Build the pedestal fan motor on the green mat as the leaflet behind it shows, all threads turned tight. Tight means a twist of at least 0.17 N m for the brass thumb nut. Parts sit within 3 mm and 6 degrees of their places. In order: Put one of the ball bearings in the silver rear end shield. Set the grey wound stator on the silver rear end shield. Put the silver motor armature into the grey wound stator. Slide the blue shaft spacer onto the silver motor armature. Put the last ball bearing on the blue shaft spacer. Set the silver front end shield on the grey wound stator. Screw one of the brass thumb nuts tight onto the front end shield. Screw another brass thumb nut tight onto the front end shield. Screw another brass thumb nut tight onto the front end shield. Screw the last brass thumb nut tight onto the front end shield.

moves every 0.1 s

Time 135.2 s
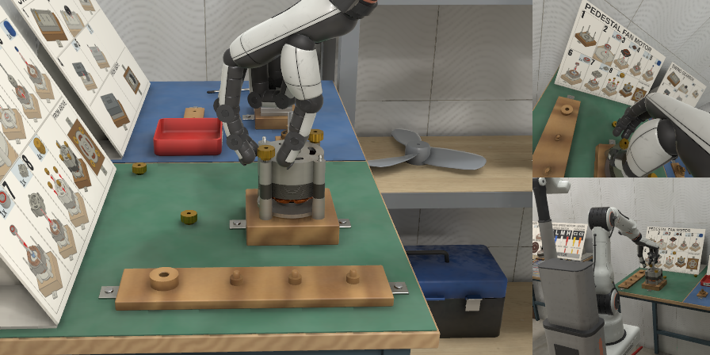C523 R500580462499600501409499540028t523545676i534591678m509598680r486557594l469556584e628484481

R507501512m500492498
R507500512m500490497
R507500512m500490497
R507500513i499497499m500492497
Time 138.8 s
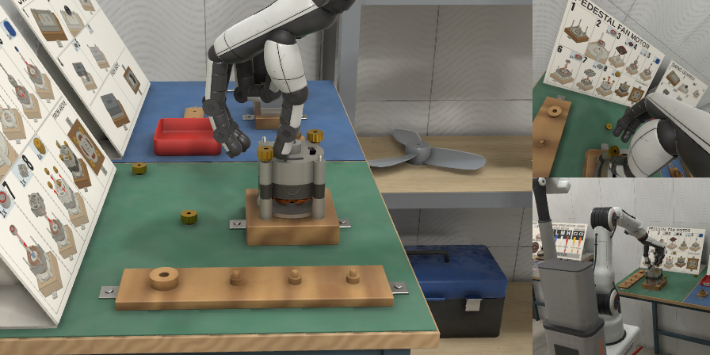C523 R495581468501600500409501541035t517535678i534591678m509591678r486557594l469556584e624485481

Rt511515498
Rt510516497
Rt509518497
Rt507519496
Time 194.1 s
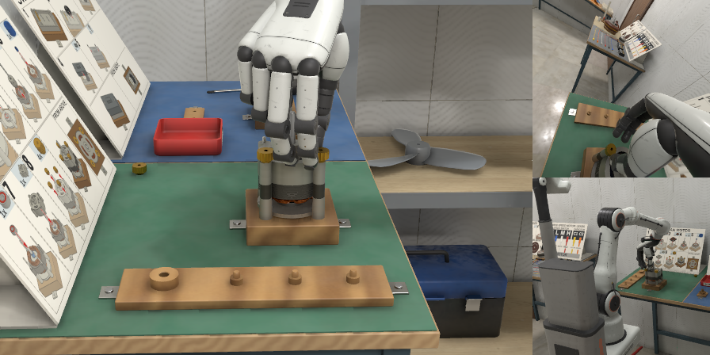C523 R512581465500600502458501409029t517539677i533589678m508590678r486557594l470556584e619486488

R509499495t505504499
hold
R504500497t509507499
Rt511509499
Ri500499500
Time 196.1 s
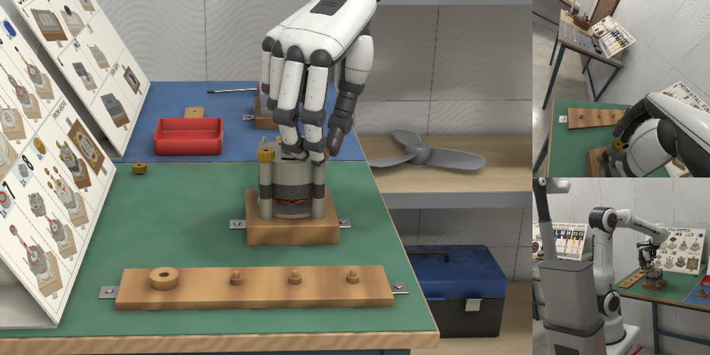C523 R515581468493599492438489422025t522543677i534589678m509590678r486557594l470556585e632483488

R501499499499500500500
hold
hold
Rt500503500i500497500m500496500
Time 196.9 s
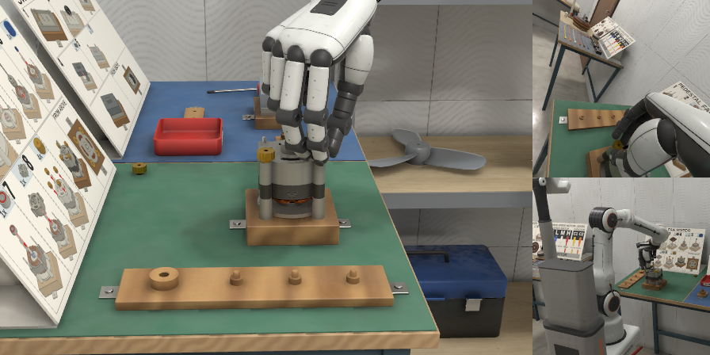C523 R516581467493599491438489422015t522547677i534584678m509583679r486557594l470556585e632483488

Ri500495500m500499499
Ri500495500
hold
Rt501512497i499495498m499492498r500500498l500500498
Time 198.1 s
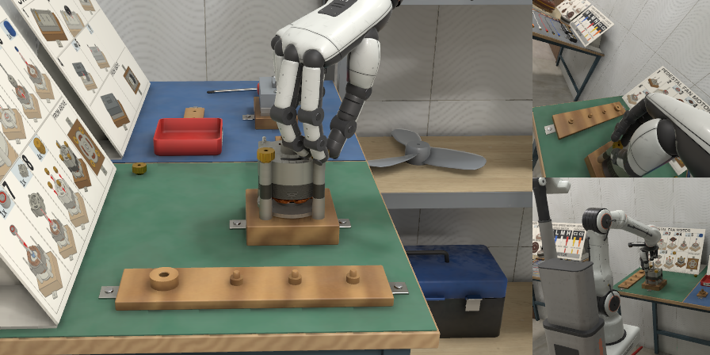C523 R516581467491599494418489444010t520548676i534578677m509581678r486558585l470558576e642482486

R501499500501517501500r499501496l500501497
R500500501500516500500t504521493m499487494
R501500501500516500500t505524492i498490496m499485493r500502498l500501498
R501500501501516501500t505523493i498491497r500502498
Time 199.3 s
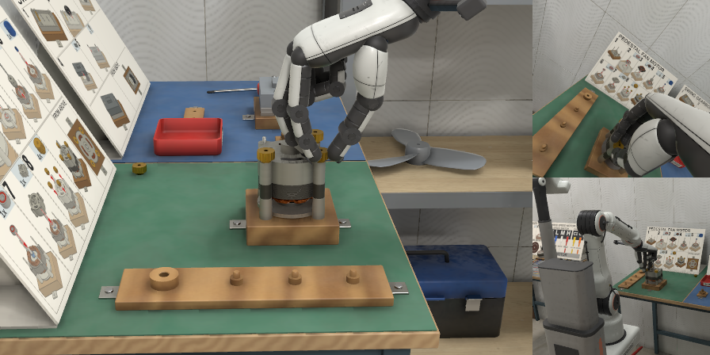C523 R516581466488599501401488505008t522550676i533576677m509583679r485561579l469559572e651483487

R500499503500506500500m498479490
hold
Ri498493497
R501499504
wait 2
Rt502513496i499496499m500489495
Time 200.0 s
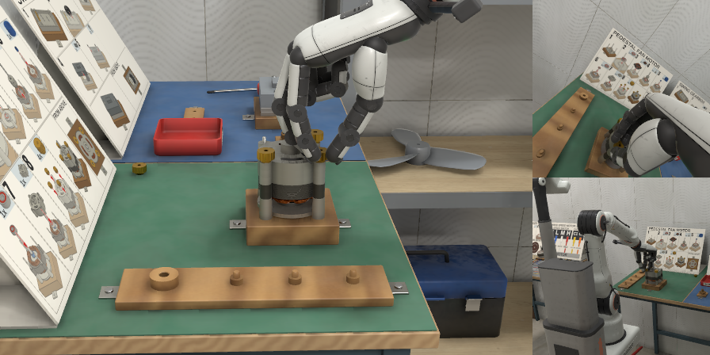C523 R515581466488599502401488509008t522550676i533575676m508583679r485561579l469559572e651483487

R500498504500502499500t499500500i500499500m500499500
R499498505500502493500t500499500i500501500m500501500
R498498504499500488500t500499500i500502500m500501500
R498499503499492490500t500499499i499501499m500502499
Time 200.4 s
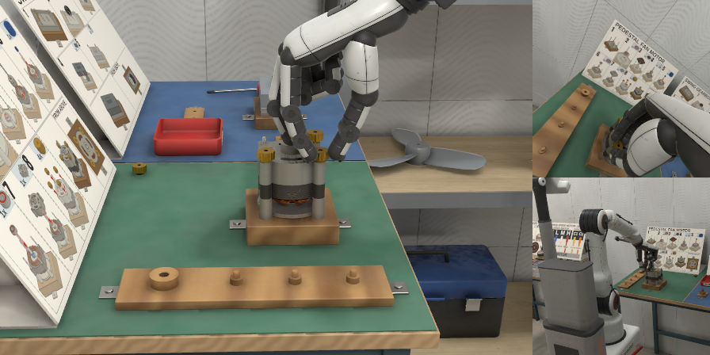C523 R515580466498600501400498509014t522547676i534579677m508584679r485561579l469559572e647482487

R500499502499484496500t500498500i499501499m500503500
R501499502499481499500t499495500i500508500m500506500r500497504l501498504
R501499501499481500500t499495500i500510500m500504499r501496505l500498504
R501499500499481500500t499497500i500510500r500498509l501497508
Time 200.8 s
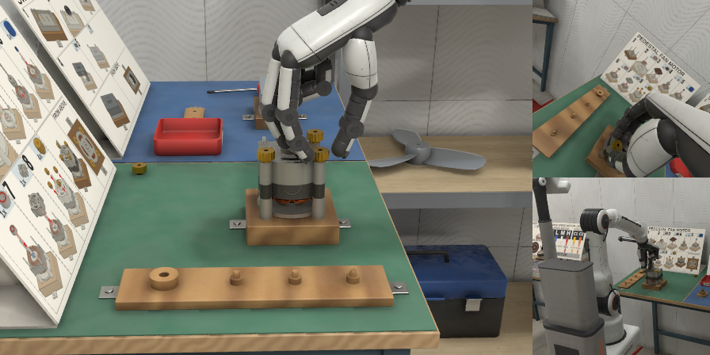C523 R515580467500600501402500481026t522542676i534588677m508590678r486558584l469557576e645482486

R501499500499480500500t500501501i500504501r500499506l500499505
R501499500499480500500t500502500i500500501m501500500l501500505
R500499500499480500500t500502500r500500503l501500502
R500499499499477500500r500500503l501500502
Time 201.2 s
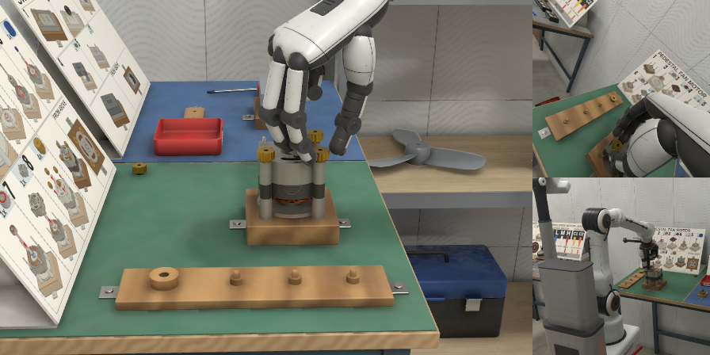C523 R515580467500600502412501452025t522544676i534590678m509590678r486557590l470556582e641482486

R500499500498474499500r500500503l500500502
R500499500498473500500r500500503l500500502
R501500501495478503500
R503502503490485507500l501499501
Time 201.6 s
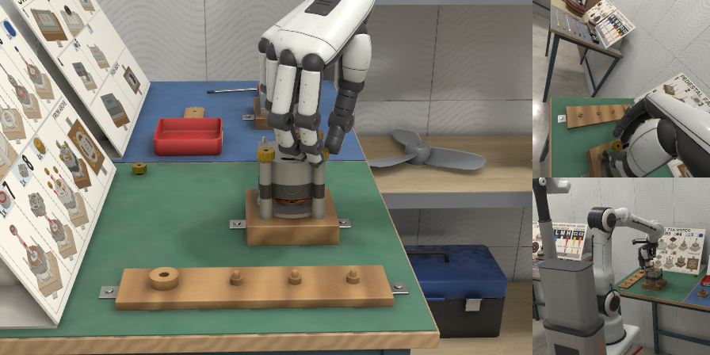C523 R515581467496600498434496425025t522544676i534590678m509590678r486557593l469556584e633483487

R503501504491492506500
hold
hold
Rt500501500i500498500m500498500
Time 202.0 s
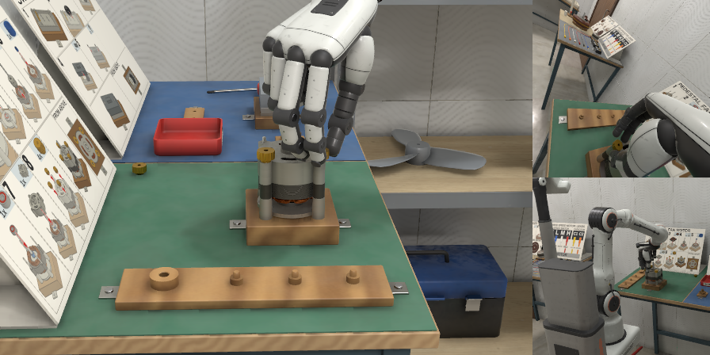C523 R516581467493599492438489423025t522544676i534590678m509590678r486557594l470555584e632483488

Rt500504500i500495500m500495500
Ri500495500
Rt500504500i500495500m500495500
Rt500499500i500495500m500495500
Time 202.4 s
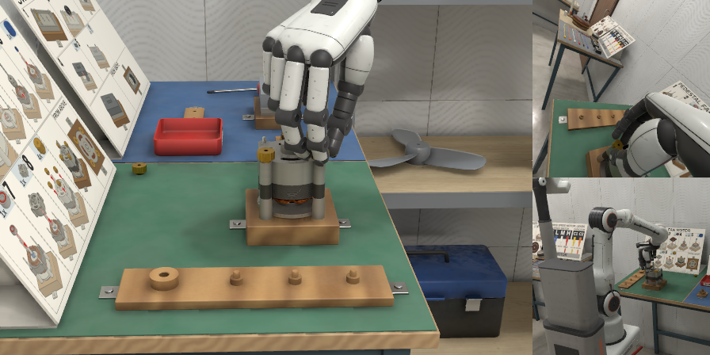C523 R516581467493599492438489423016t522547677i534584678m509584678r486557594l470555584e632483488

Ri500495500m500495500
Ri500494500m499500500
Rt500509498i499496499m499496498r500500499l500500499
Rt501521494i498492496m499491495r500500496l500501497
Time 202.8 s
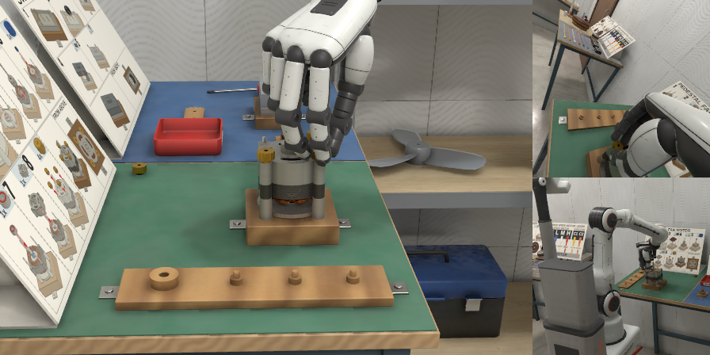C523 R516581467493599492438489423013t521547676i534580678m509582678r486557593l470555584e632483488

Rt502525492i497490495m500488495l501501496
Rt502520494i498491496m500490496r500500496l501501496
R500499500499505501500m499489496r500500496l501501496
R499499500499512501500m499489495r500500496
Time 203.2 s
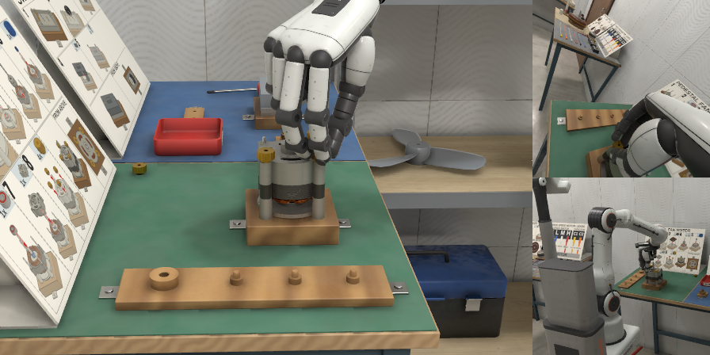C523 R516581467492599491434488426011t522548676i534579677m509582678r486557587l470557579e633483487

R500499500500516500500r500501496l500501497
R500499500500517500500t502523493i498490497m500488495r500501496l500501497
R500499500500517501500t503526491i498489496m499487494r500501496l500501497
R500499501500517501500t504529490i497489496m499485493r500501496l500501497
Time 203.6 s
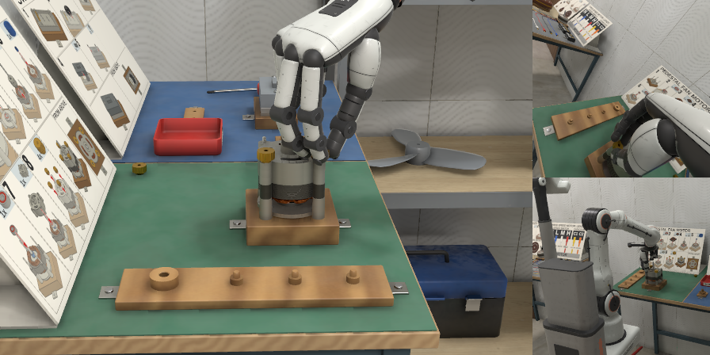C523 R516581467491599493417488446010t519549676i534578677m509582678r486558583l469558575e641482486

R500500501501516500500t505529490l500501497
R500499500501516500500t506528490r499502498
R500499500501517501500t507527490
R500499501501517501500
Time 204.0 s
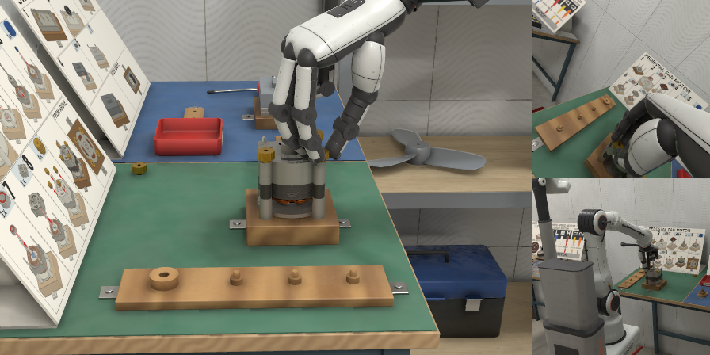C523 R516581467489599497406489468008t517550676i533578677m509582678r486560580l469559572e648482486

R500499501500515501500t509527490r500502499
R500499501500514500500
R500499501501513500500t511527490m499484492
R499499501501513500500
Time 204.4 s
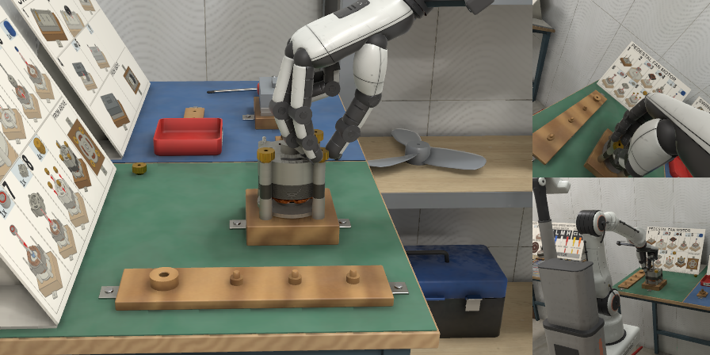C523 R516581466488599499402488487008t515550675i533578677m509582678r486561579l469559572e651483487

R500499501500513500500t513527491
R500499501500514500500
R500499501500515500500t514527490
R500499502500513500500
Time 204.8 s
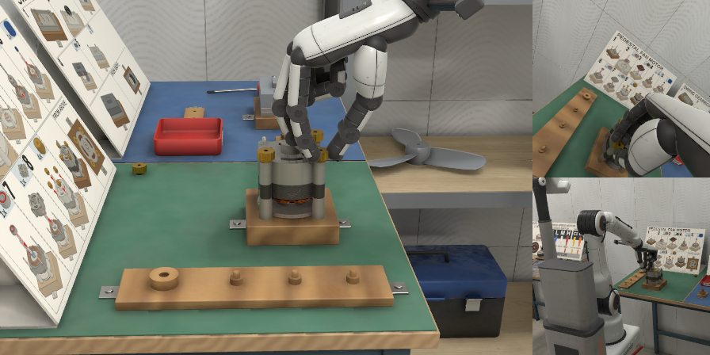C523 R516581466488599500401488506008t515550675i533577677m509583678r486561579l469559572e651483487

R499499502501507500500t516527490i498490496
R500499502501503500500
R500499502
hold
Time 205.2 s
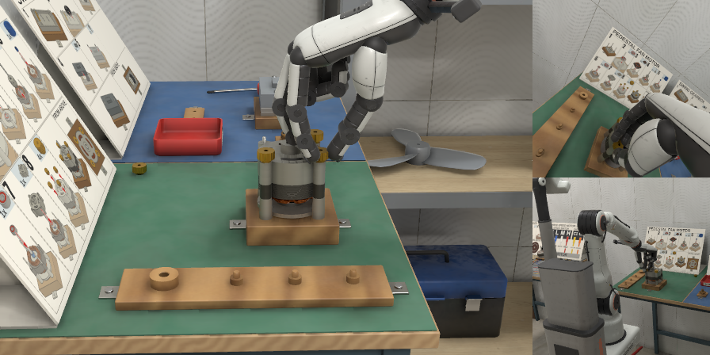C523 R516581466488599502401488510008t516550676i534577677m509582678r486561579l469559572e651483487

Rt516528490m498483491
hold
Rt517528489
hold
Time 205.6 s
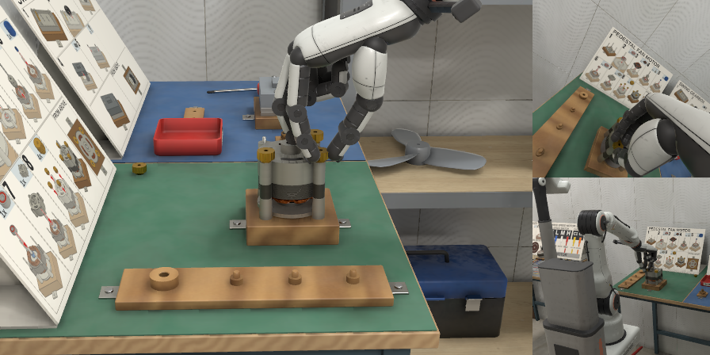C523 R516581466488599502401488509008t517550676i534577677m508582678r486561579l469559572e651483487

Rt511517495i498494498m500490496
R499498502t501503499i500499499m500498499
R499497502t499499500i500501500m500501500
Rt500499500m500502500
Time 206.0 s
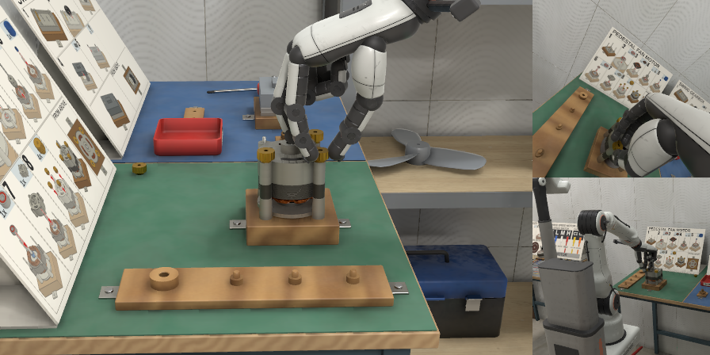C523 R515581466488599502401488510012t516547676i534579677m508583678r486561579l469559572e651483487

R500491502t500499500i500502500m500502500
R500475502t501499500i500502500m500503500
R499462503499501500500t502494500i500510500m500507500r500498503l501498503
R495459505499503500500t503490501i500515501m500512500r500496505l500498505
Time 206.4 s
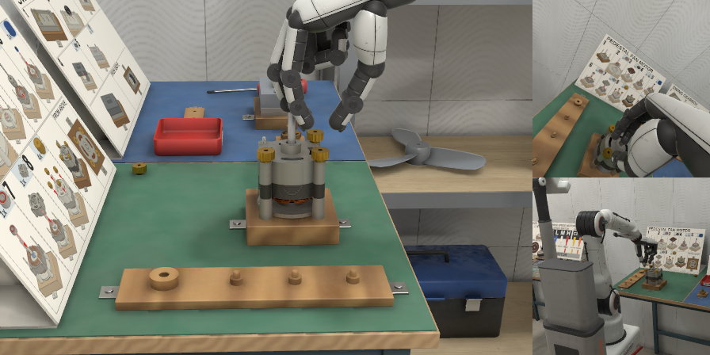C523 R515569467488599501401488512022t517543676i534585677m508589678r486560581l469558574e654483488

R488463510500505499500t504492501m501509500r500497509l501496505
R478472517500508498500t503496500i499507500r500499506l501498506
R469485523499512498500r500500504l501500505
R464500527499514498500i500501500r500500503l501500505
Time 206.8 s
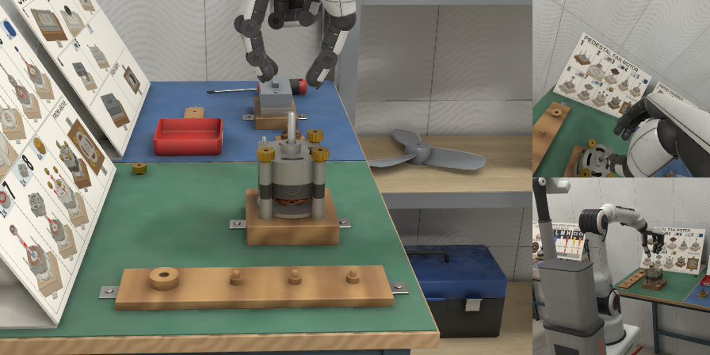C523 R506559474490599502403490523036t521537676i534595678m509596678r486558589l470556580e647482486

R463510529500514498500r500500503
R462515530500515499500r500500503l500500503
R463517529500515500500r500500503
R463518529500514500500l500500501
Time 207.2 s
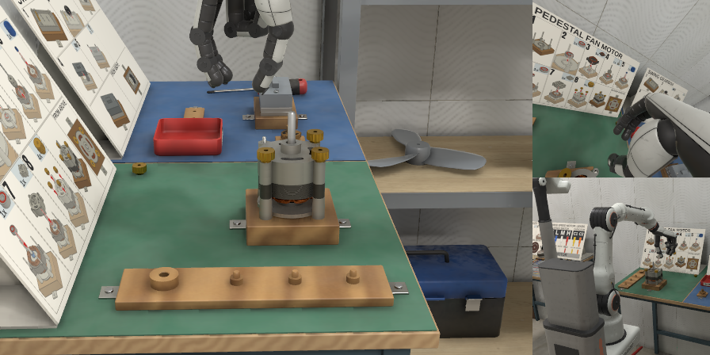C523 R488566488494600502412494546037t521537676i534595678m509596678r486557593l469556585e628484485

R463519529500514499500
R464518528500515499500
R463518529500515500500
R464518529500514500500
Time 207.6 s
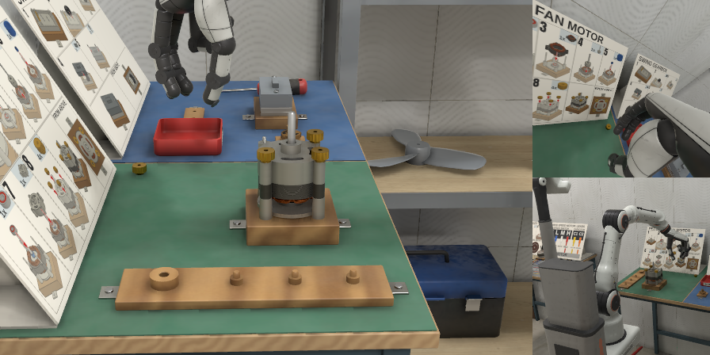C523 R472574501497600501423497564037t521537676i534595678m509596678r486557594l470555585e607490485

R464518529500514500500
R463518529500515499500
R463517528500514499500
R465517527500513500500
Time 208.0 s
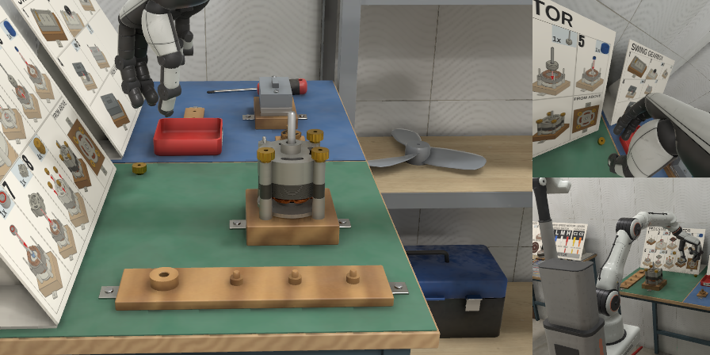C523 R456582514501600500439501579037t521537676i534595678m509596678r486557594l470555585e586504487

R470515523500512500500
R483509513
R495503505501502501500
hold
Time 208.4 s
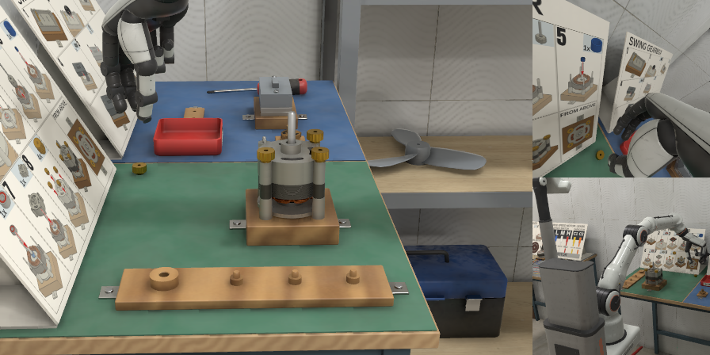C523 R450585519501600500447501584037t521537676i534595678m509596678r486557594l470555585e575514489

hold
R501518499
R501535499501499500500
R501542499
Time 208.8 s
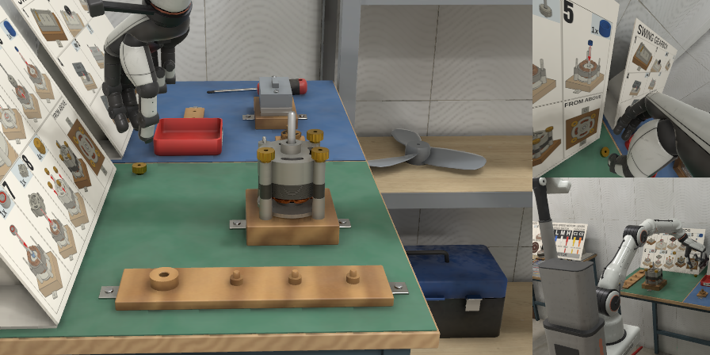C523 R450595518501600501446500584037t521537676i534595678m509596678r486557594l470555585e575515489

R500535499
R501529499
R501524500
R501513500
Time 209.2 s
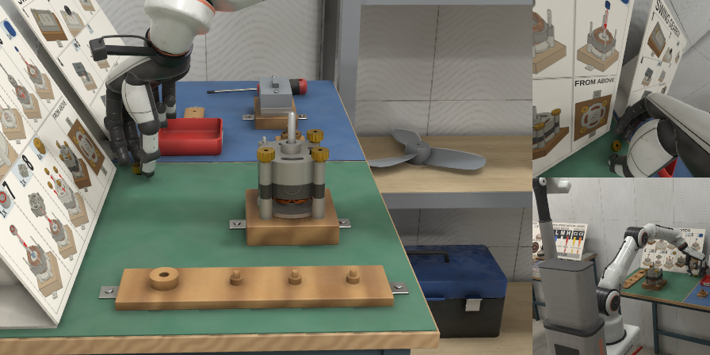C523 R450606518501600501446500584037t521537676i534595678m509596678r486557594l470555585e573517489

hold
hold
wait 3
R501498501
hold
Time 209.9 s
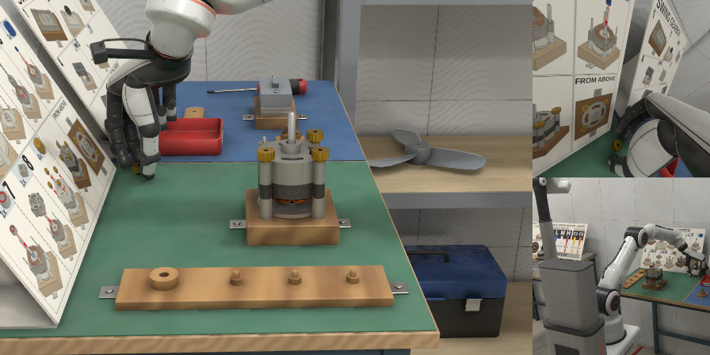C523 R450607518501600501446500584037t521537676i534595678m509596678r486557594l470555585e573517489

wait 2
Rt501504500i500495500m500495500
hold
Ri500495500m500495500
Rt500503500i500495500m500495500
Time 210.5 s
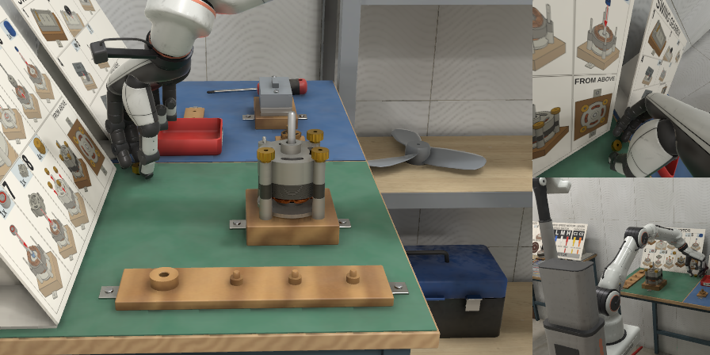C523 R450607518501600501446500584028t521541676i534591678m509591678r486557594l470555585e573517489

Rt500503500i500495500m500495500
Rt500503500i500495500m500495500
Rt500503500i500495500m500495500
Rt500503500i500495500m500495500
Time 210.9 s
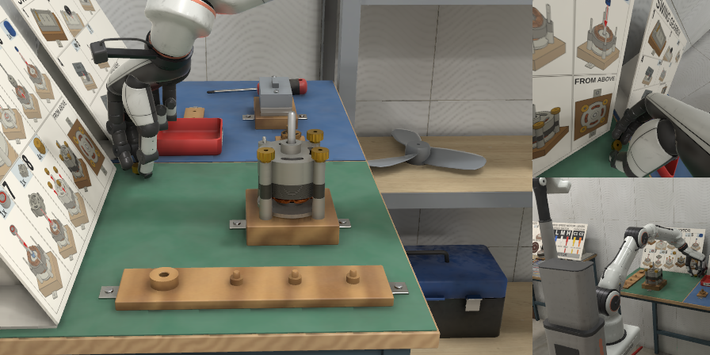C523 R450607518501600501446500584019t522544676i534584678m509585678r486557594l470555585e573517489

Rt500504500i499495500m500495500
Rt500504500i499495500m500495500
Rt500499500i500499500m500499500
Rt500503499i500498499m500498499r500500499l500500499
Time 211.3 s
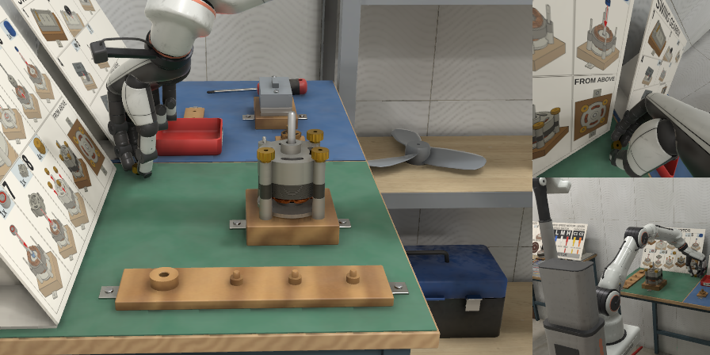C523 R450607518500600501446500584013t522546677i534580679m509581679r486557594l470555585e573517489

Rt500508498i499497499m500497498r500500496l501501497
Rt501511497i499496498m500496497l501501496
R502491499500499500500r500500496l501501496
R505477498500497500500t501510497i499495498m499495498r500500496l501501496
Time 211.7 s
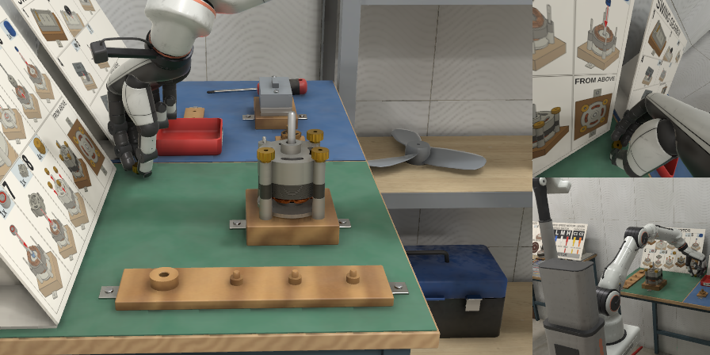C523 R450607518501600501445500584012t521547676i534580678m509580678r486557590l470556581e573517489

R509470494500492501500t501509498r500500496
R515475490500486500500i499494499r500501496l500501497
R519482488500482500500m500495498r500501496l500501497
R520486488499481500500
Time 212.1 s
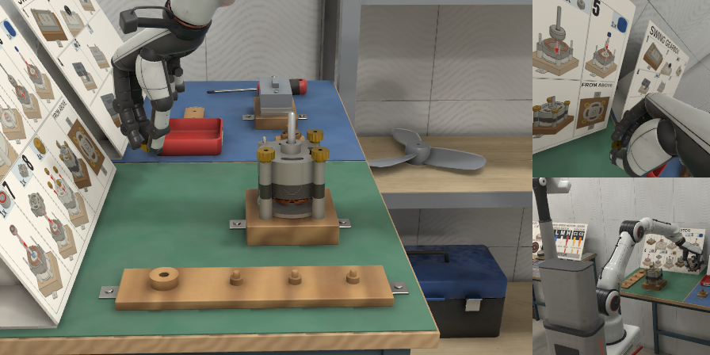C523 R455596514500600501430499572011t521547676i534580678m508580678r486558584l470558576e583506489

R520488487499482500500r499501496l500501497
R520489487499482500500
R519489487499481500500r499501497l500501497
R519488488499481499500r500502498
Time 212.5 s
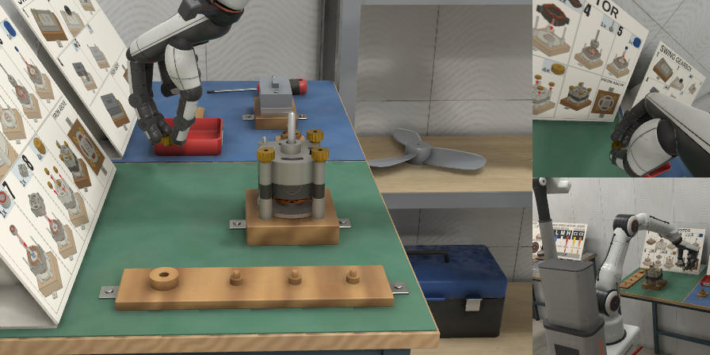C523 R464591508500600501413499549011t521547676i534580678m509579678r486559581l469559573e595497489

R520488487499482499500
R520488487499482500500
R520488487499481500500
R520488487499481499500
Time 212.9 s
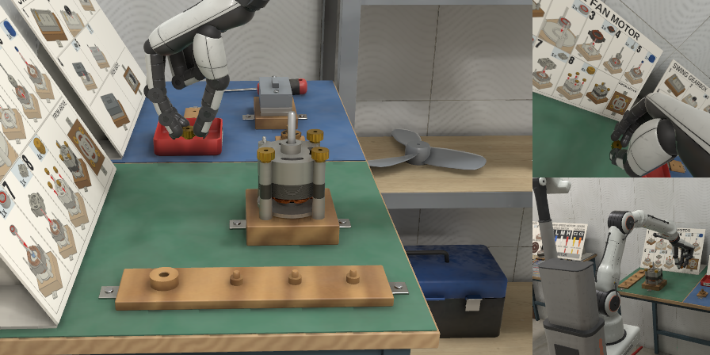C523 R472586503500600502403499523011t521547676i534580678m509579678r486560579l469559572e605492490

R519489486499481499500
R519489486498481500500
R520488487498481500500
R520488487499481499500
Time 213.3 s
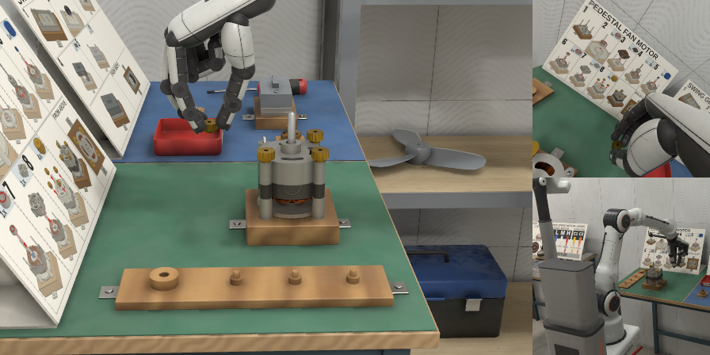C523 R480582497499600502400499495011t521547676i534580678m509579678r486560579l469559572e612488490

R519488486499481499500
R519489487498482499500
R520489487498482499500
R520488487499481499500
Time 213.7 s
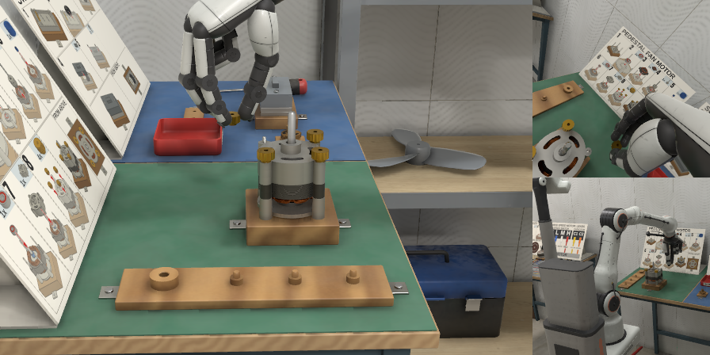C523 R488577491499600502405500468011t521547676i534580678m509579678r486560579l469559572e618486490

R519488487499481499500
R519489487499481499500
R518497488499483499500
R515510490498486498500t501510497m500497499r499501500
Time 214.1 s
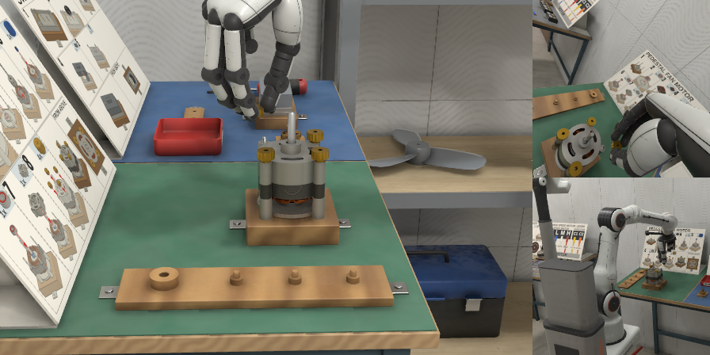C523 R496574485498600502418500443011t521547676i534580678m509579678r486560579l469559572e621486490

R510514494498491498500
R504508497
hold
hold
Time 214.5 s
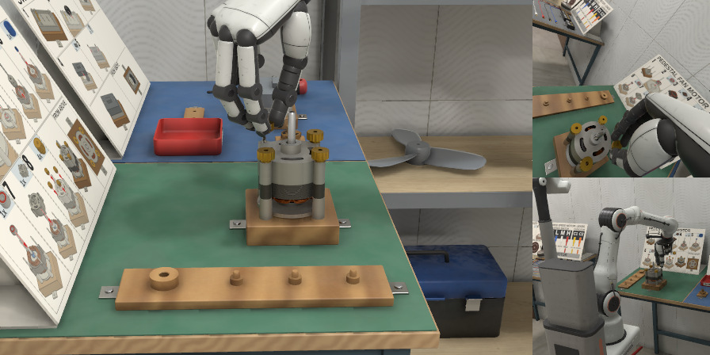C523 R498578483500600501423500437011t521548676i534580679m509580678r485561579l469559572e619486490

hold
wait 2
R501500501
hold
hold
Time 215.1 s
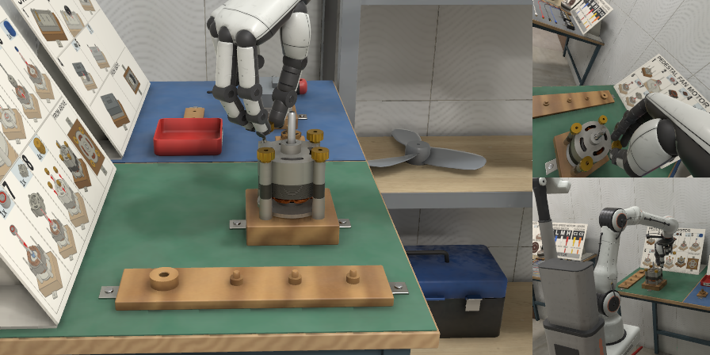C523 R498578484500600500422500437011t521548676i534580679m509580678r485561579l469559572e619486490

hold
R501500500
R500501499
R500502499i498494498
R500502499
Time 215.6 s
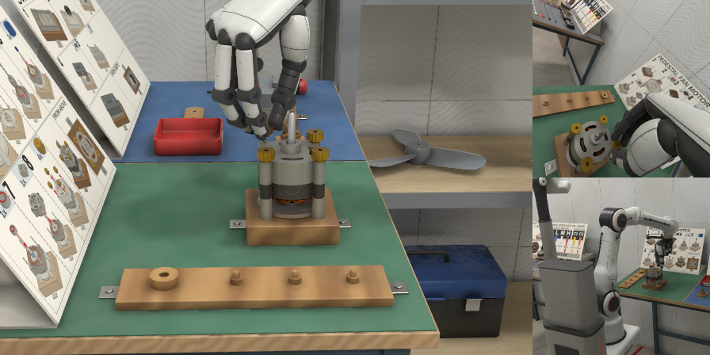C523 R498579483500600500422500437011t521548676i534580679m509580678r485561579l469559572e619486490

R501502500
R501502500
R501502501
R501502500
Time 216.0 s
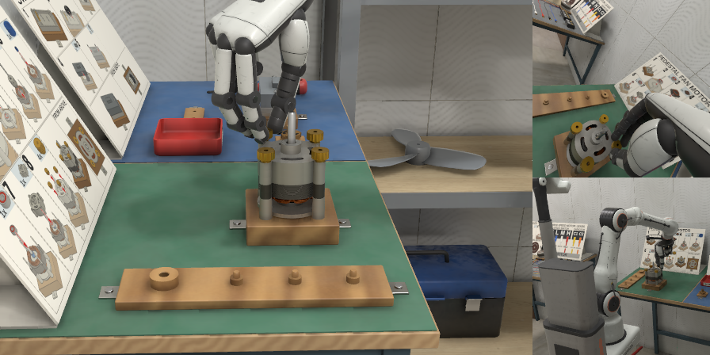C523 R498580483500600500422500437011t521548676i533580679m509580678r485561579l469559572e618486491

R501502500
hold
hold
R501501500501500500500t501507498i499495498m500497499
R500502501t500502500i500498500m500499500
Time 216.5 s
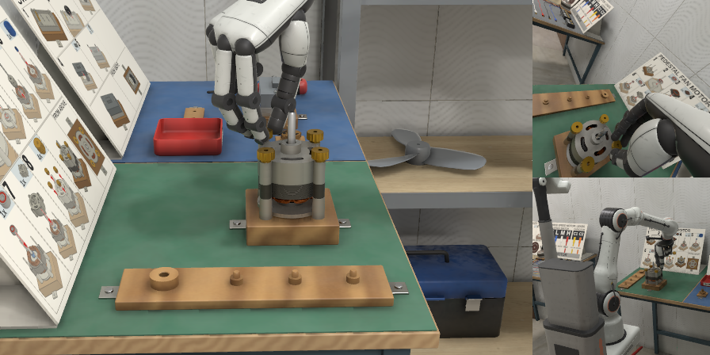C523 R498580483500600501422500437011t521547676i533580678m509580678r485561579l469559572e618486490

R493502505t500499500i500501500m500501500
R487502509500499500500t500499500i500502500m500502500
R485501505t499500499i499502499m500503500
R490500497t500499500i500502500m500503500
